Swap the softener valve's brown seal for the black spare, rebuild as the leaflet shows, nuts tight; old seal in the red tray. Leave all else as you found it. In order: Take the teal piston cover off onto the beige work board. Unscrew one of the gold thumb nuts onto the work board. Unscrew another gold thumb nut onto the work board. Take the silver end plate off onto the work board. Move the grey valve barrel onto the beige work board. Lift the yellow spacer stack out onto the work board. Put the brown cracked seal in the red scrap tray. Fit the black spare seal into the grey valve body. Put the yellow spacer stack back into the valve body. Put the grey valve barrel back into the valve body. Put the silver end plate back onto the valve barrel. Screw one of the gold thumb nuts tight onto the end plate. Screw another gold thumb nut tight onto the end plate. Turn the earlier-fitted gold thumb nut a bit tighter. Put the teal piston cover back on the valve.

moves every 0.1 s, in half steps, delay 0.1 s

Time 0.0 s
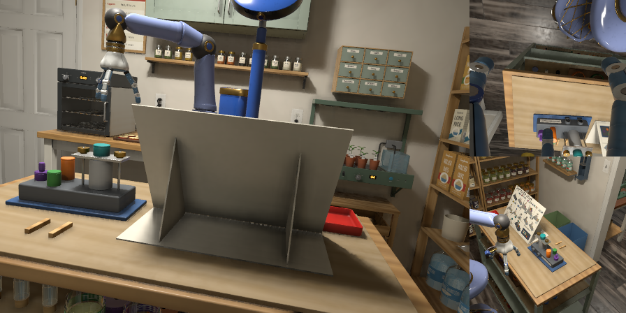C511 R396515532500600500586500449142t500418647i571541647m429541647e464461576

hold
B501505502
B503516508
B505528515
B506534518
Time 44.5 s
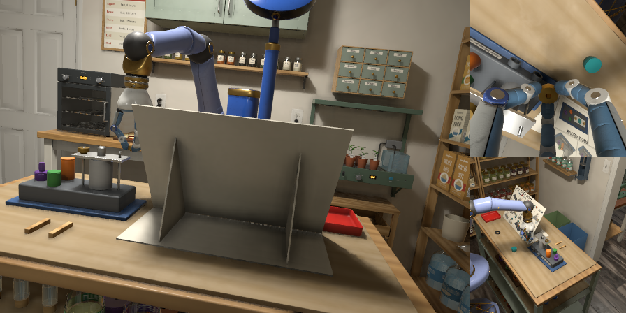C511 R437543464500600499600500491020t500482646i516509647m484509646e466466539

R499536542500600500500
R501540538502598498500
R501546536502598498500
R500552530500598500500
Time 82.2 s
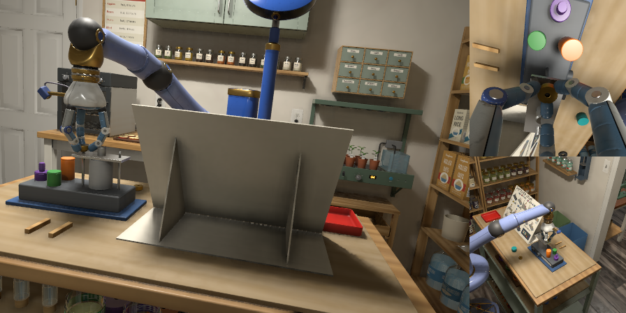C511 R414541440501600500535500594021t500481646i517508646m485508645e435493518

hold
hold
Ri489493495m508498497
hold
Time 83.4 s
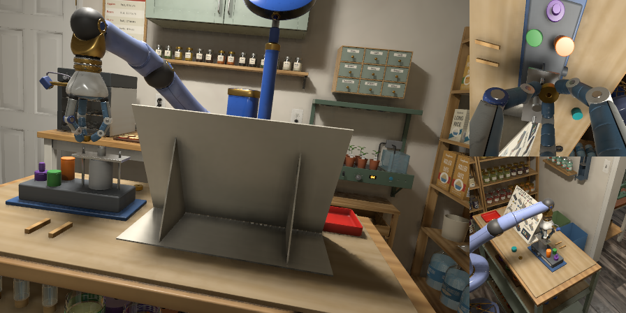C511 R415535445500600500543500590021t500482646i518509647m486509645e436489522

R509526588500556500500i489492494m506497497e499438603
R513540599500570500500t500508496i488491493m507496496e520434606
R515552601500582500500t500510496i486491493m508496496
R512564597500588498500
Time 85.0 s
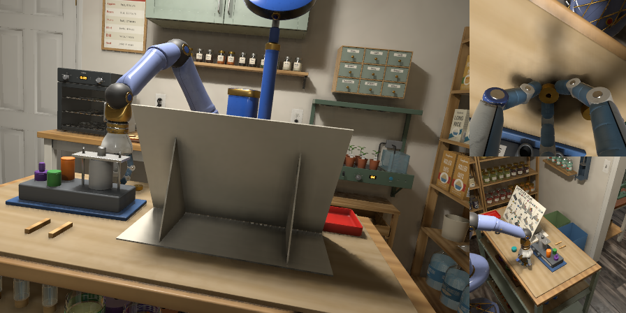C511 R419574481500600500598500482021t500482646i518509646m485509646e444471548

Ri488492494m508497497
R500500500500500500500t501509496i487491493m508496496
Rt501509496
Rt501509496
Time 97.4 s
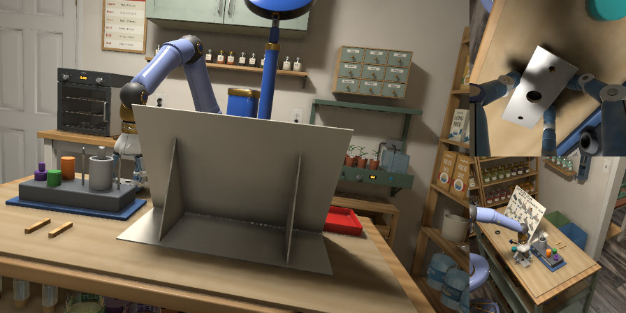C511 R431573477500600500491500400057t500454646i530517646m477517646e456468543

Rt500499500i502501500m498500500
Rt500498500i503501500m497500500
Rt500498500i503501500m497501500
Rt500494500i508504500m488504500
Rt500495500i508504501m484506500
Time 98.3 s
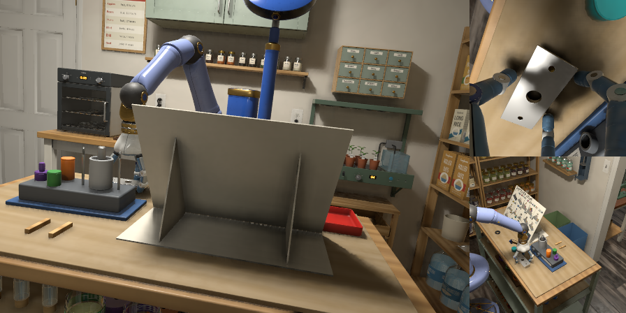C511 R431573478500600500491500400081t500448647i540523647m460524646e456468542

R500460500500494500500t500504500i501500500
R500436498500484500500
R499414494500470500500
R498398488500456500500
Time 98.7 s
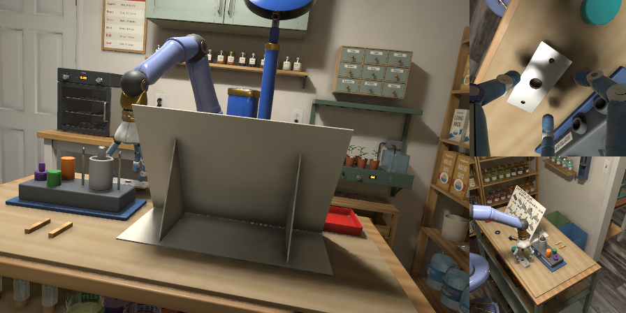C511 R431560477500600499503500400079t500452647i541523647m459524647e460466546

R497394474502448500500
R493398461502444500500
R491414445502444500500
R487434431500446500500
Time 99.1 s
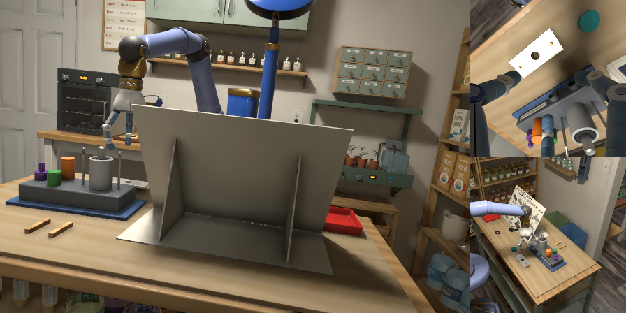C511 R430541471499600500536500407079t500452647i541523647m459524647e461465546

R485460417500448500500
R484482405500450500500e438554421
R486498403500454500500
R485508411500460500500
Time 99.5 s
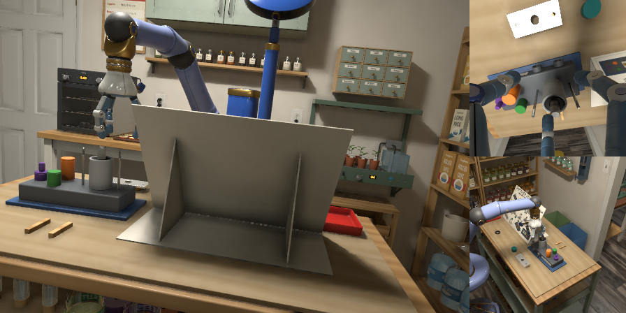C511 R427533453500600500568500426079t500452647i541523647m459524647e450473534

R489518431500470500500
R494530452498478500500
R496546472498486502500
R497562490
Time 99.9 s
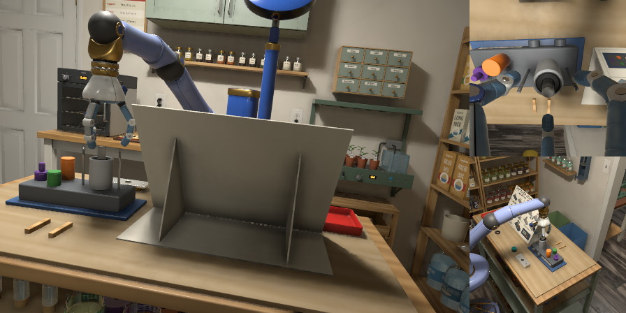C511 R425539440500600500582500442079t500452647i541523647m459524647e444485518

R500568498
R500558500
R500538500
hold
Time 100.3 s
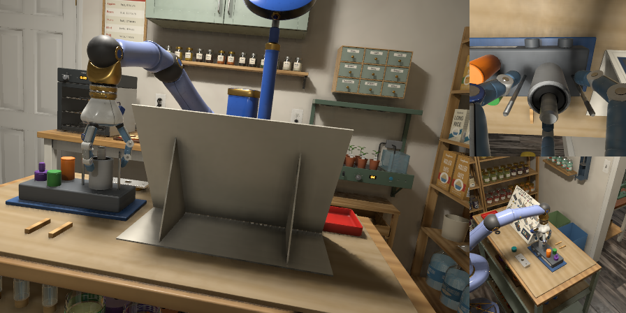C511 R425550440500600500582500443079t500452647i541523647m459524647e443486519

hold
hold
R500500500
Rt500505500i495498500m504497500
hold
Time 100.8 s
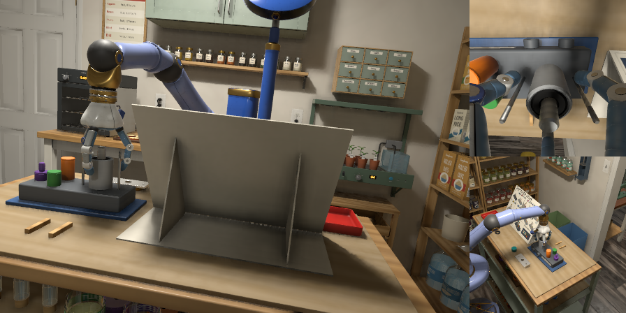C511 R425551440500600500582500443079t500453647i541523647m459524647e443486519

Rt500505500m504497500
Rt500505500i495497500m504498500
Rt500505500m504498500
Rt500505500i495497500m504498500
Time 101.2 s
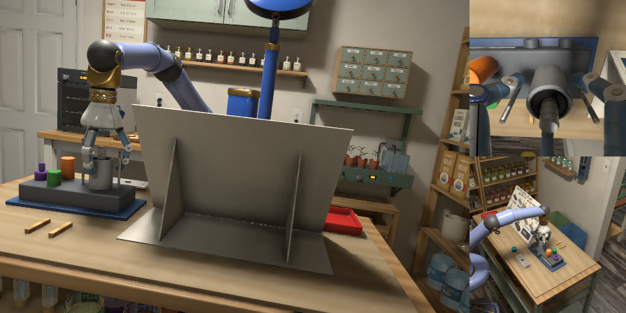C511 R425551440500600500582500443064t500460647i534520647m465520647e443486519

Rt500505500i495497500m504498500
Rt500505500i495497500m504498500
Rt500505500i495497500m504497500
Rt500505500i495497500m504497500
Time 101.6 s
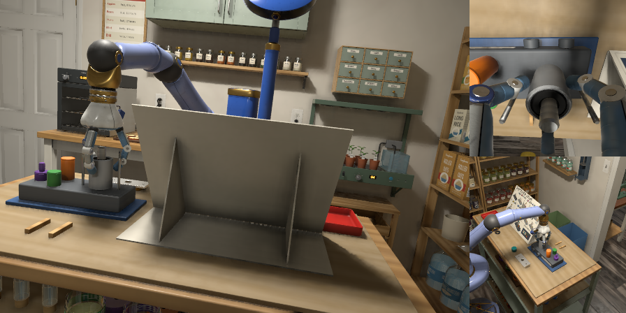C511 R425551440500600500582500443053t500467647i529517647m469518647e443486519

Rt500505500i499499500m504497500
Rt500503499i495497498m504498499
Rt500508497i488493495m511494496
Rt500514495i480489492m518490493
R500494500t500516494i479488491m520489492
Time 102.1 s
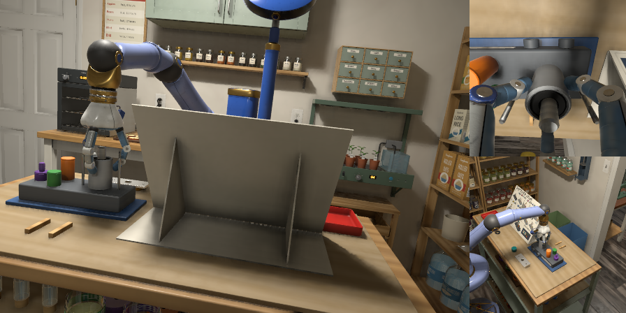C511 R425551440500600500582500443048t500469646i528516647m471517646e443486519

R500486500
R500478500
R500472500t500514495
R500458500
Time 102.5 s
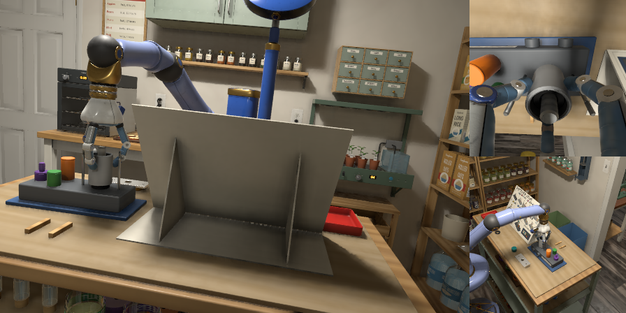C511 R425548440500600500582500443047t500470646i527516646m471516646e443486519

R500440500
R500428502
R500420502
R502424500
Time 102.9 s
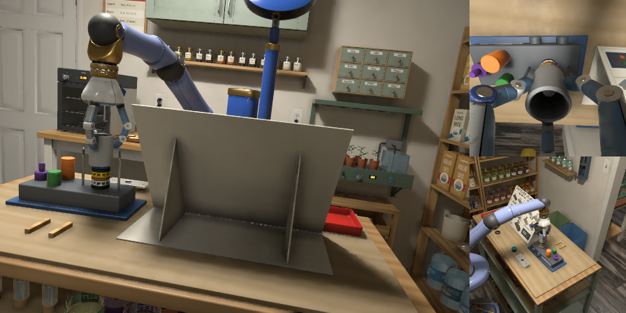C511 R425533440500600500582500443047t500470646i527516646m471516646e446485517

R500436498
R493452507
R483470524500498500500
R468486546500494500500
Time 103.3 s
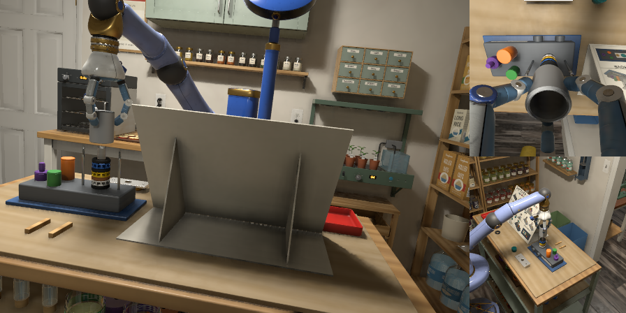C511 R424523440500600499582500443047t500470646i527516646m471516646e447487514

R452504567502492500500
R438520584502488500500
R431530593500486498500e475462592
R430540598500484498500e479468589
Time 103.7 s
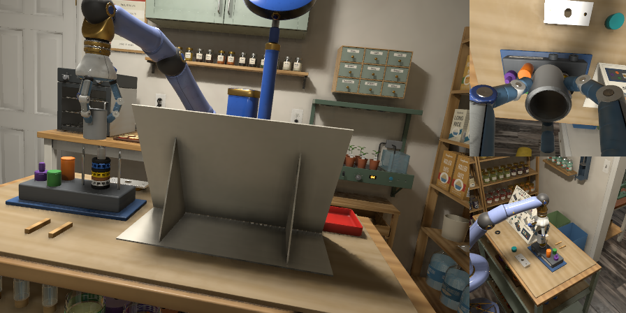C511 R413525455500600500586500449047t500470646i527516646m471516646e444480527

R431554593500484500500e487476576
R440570584500484500500
R450582569502486500500
R462588551502488500500
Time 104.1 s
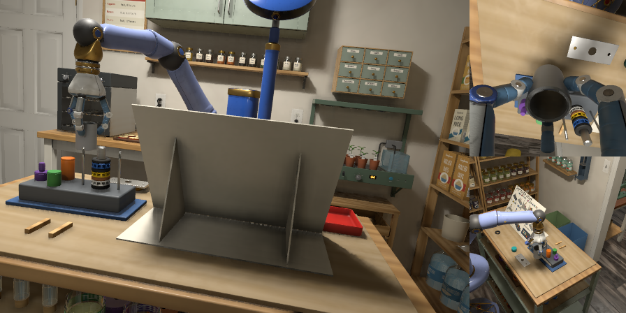C511 R400538474500600499591499459047t500470646i527516646m471516646e441475543

R476584531500490502500
R490570515500492502500
R497554506
R498534502500498500500
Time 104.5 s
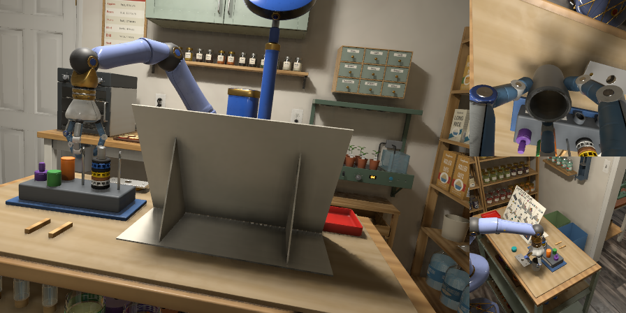C511 R395556480500600500594500466047t500470646i527516646m471516646e437476547

R500514500i479490492m520490492
hold
R500498500
hold
hold
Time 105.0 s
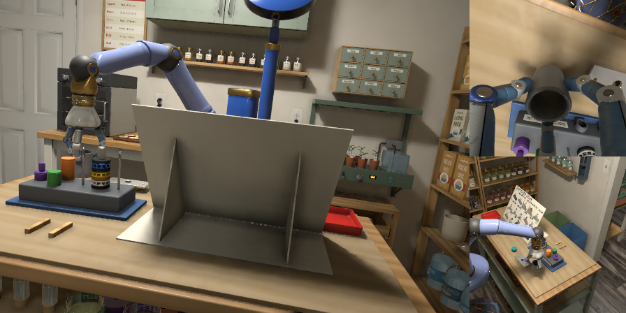C511 R395558480500600500594500466047t500470646i527516646m471517646e436476547

R500516500
R500534500
R500532500
R500518500
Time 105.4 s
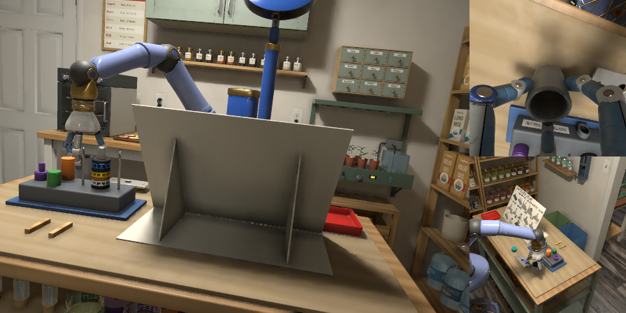C511 R395562480500600500594500466047t500470646i527516646m471517646e436477547

R500508500
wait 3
Rt500507498i489494497m511495497
Rt500501500i499500500m501500500
Rt500499500i501500500m499500500
Rt500498500i501501500m499501500
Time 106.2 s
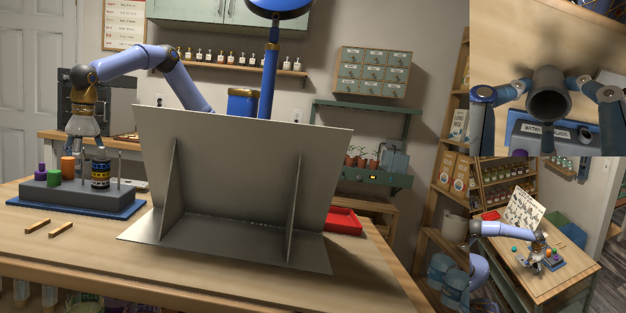C511 R395564480500600500594500466050t500469646i528517647m470517647e435477547

Rt500498500i501501500m499501500
Rt500498500i502501500m498501500
Rt500495500i504502500m496502500
Rm497502500
Rm499501500
hold
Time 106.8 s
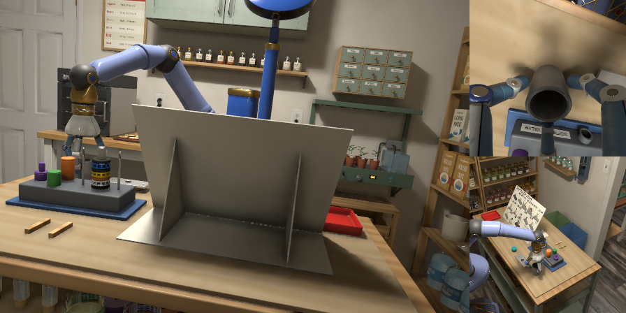C511 R395564480500600500594500466060t500463647i532519647m466519647e435477547

R500484500t500499500
R500454502
R504426498500502500500
R510412487500506500500
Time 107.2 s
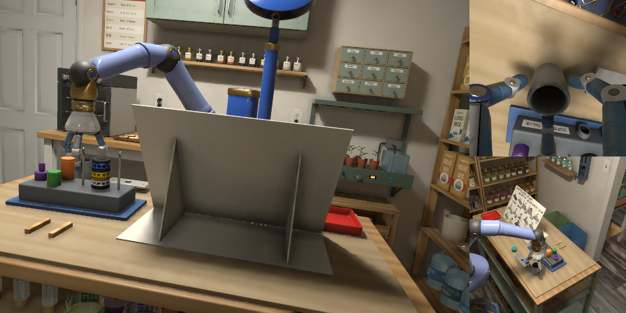C511 R395560480500600500594500466061t500462647i533520647m466520647e436476547

R524410469500510500500
R540420447500512500500
R553436427500514500500
R563456411502516498500
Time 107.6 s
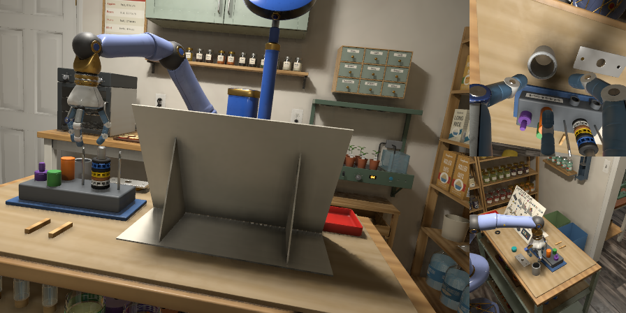C511 R400542474499600499592500460061t500462647i533519647m466520647e441474544

R571472404502518498500
R572484402500518500500
R569492409498516500500
R558500420498512500500
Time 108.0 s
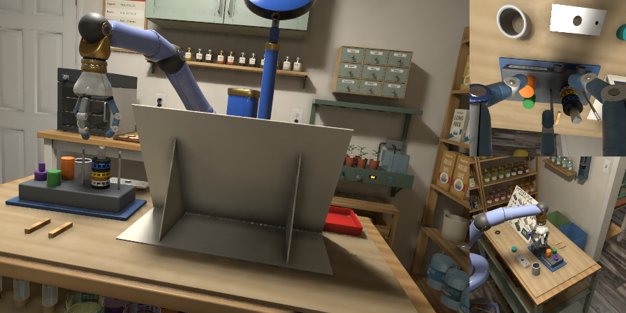C511 R414534455500600500586500449061t500462647i533519647m466520647e443479530

R546512436500508500500
R533524456500506500500
R519536475e494514487
R507548489
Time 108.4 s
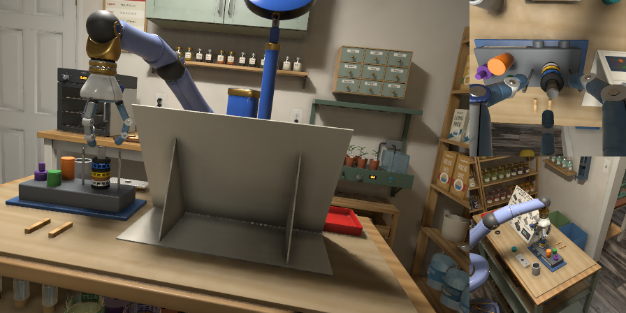C511 R424538440500600501582500443061t500462647i533519647m466520647e445485518

R500558498
R498562500
R500554502
R500542500
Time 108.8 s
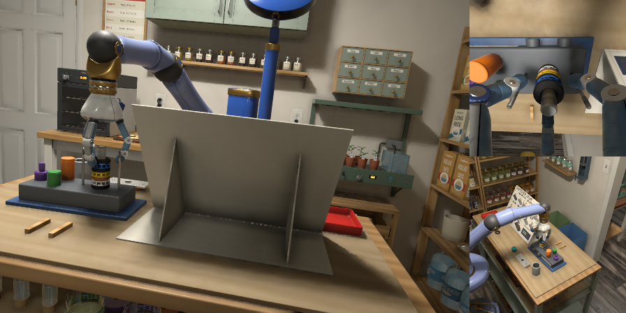C511 R425548440500600500582500443061t500462647i533519647m466520647e443486519

R500526500
hold
R500502500
hold
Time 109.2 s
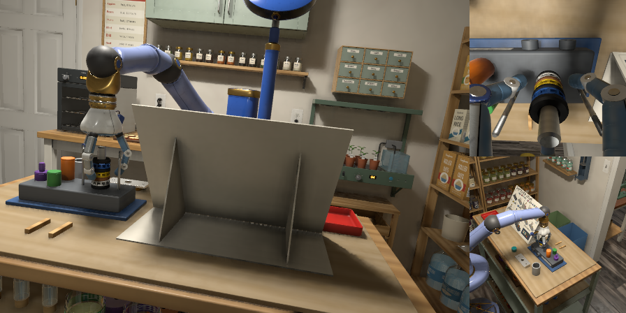C511 R425555440500600500582500443061t500462647i533519647m466520647e442487519

hold
Rt500505500i495497500m504497500
hold
Rt500505500i495497499m504497500
Rt500505500i495497499m504498500
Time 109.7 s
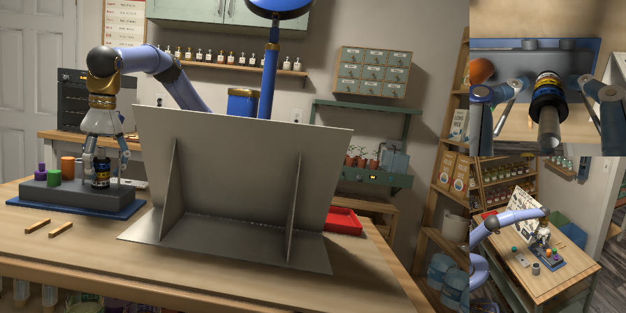C511 R425555440500600500582500443053t500466647i530517647m470517647e442487519

Rt500505500i495497500m504498500
Rt500505500m504498500
Rt500505500i496498500m504498500
Rt500505500i495497500m504498500
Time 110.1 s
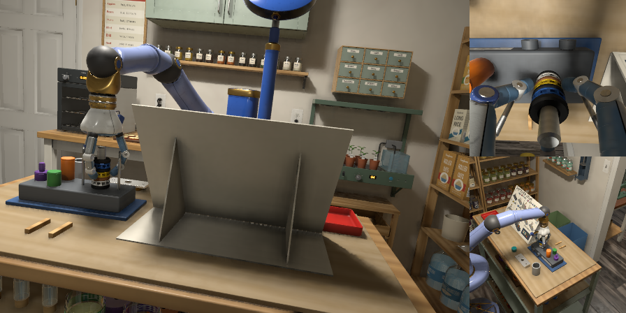C511 R425555440500600500582500443042t500472646i525514647m474515647e442487519

Rt500505500i499499500m504498500
Rt500501500i499499500m501499500
Rt500504498i493496497m506496497
Rt500508497i488493495m510494496
R500496500t500508497
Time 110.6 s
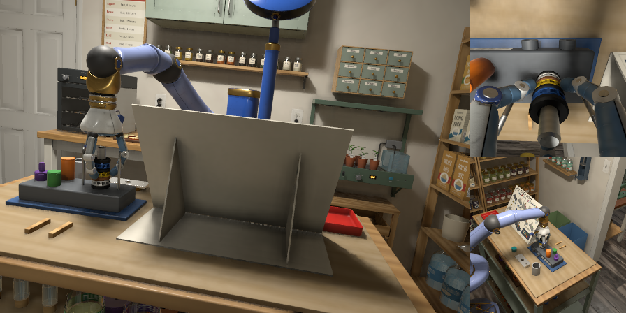C511 R425555440500600500582500443037t500475647i523514647m476513646e442487519

R500488500
R500478500i490494496
R500466500
R500450500
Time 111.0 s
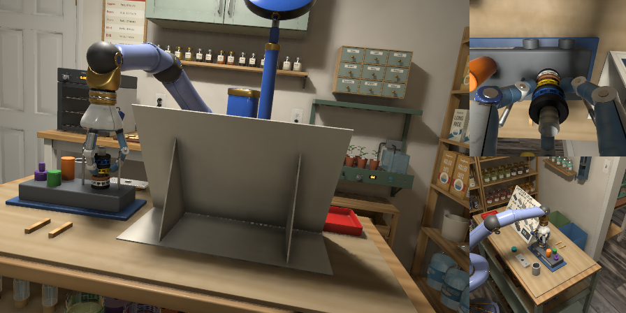C511 R425551440500600500582500443036t500475646i523513647m477513646e442486519

R500432500
R500424500
R500430500t500509497i487494495m511494496
R509446505t500510496i486493494m513493495
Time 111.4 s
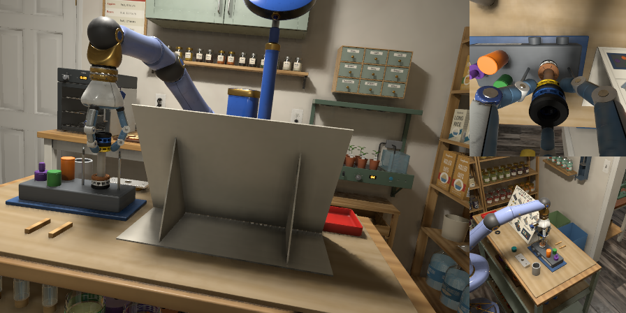C511 R425536440500600500582500443036t500475646i523513647m477513646e445486518

R524468511500502500500i485492494
R545488519t500508497i488493495m512494496
R566506526t500506498i490494496m510495497
R585520532t500507497i489494496m510495496
